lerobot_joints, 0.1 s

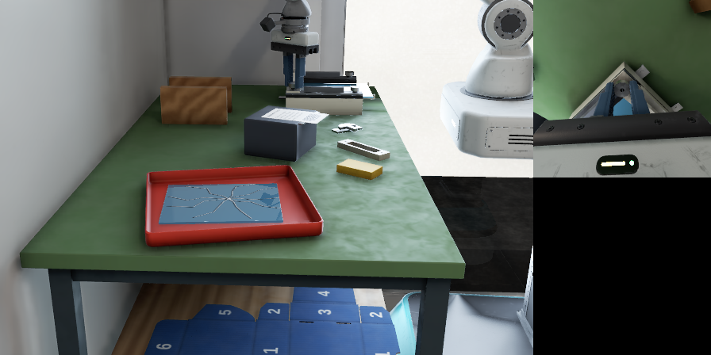R joints 6 27 116 0 37 121, 526 -50 77, 0 0 -100, 80 -60 0, 22. Torso joints 484. Base. Camera 435 1506 402, 9 -93 -34, -99 -10 0
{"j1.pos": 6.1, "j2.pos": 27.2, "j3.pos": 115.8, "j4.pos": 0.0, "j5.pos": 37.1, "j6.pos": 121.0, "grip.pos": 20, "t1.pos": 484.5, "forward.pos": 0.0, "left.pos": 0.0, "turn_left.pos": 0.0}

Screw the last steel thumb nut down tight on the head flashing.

{"j1.pos": 6.1, "j2.pos": 27.4, "j3.pos": 115.6, "j4.pos": 0.0, "j5.pos": 37.7, "j6.pos": 151.4, "grip.pos": 15, "t1.pos": 484.4, "forward.pos": 0.1, "left.pos": 0.0, "turn_left.pos": 0.0}
